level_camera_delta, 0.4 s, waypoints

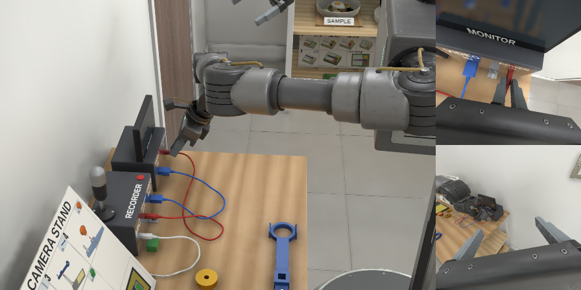R 64 728 1616, -82 38 -43, -51 -15 85, 110. L -138 992 1331, -51 86 5, 10 0 100, 12. Camera 1042, -1 59 81, 100 2 0

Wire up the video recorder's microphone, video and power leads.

R499501500500500500500 L487500501500500502488
